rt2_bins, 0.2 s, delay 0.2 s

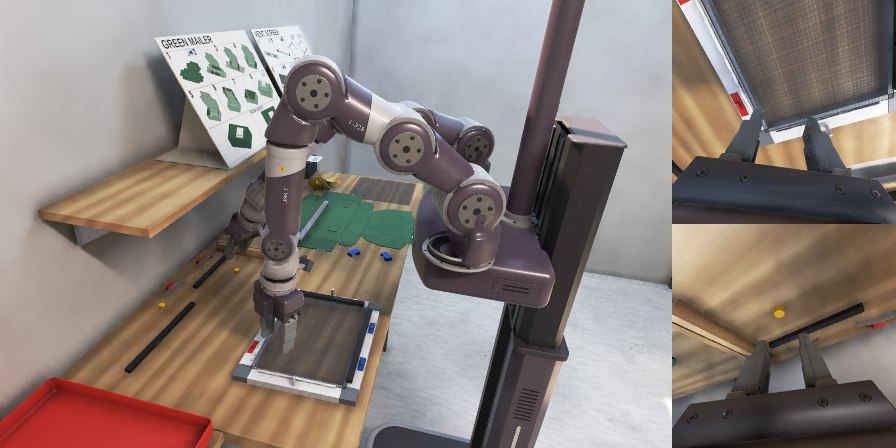R 619 -21 72, 46 -19 -87, 39 92 0, 37. L 383 279 74, 3 1 -100, -87 49 -2, 50. Base. Camera 114 945 681, 21 -87 -44, -97 -25 4

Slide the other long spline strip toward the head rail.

0 128 128 125 128 126 130 155 157 127 128 140 112 101 119 128 128 128
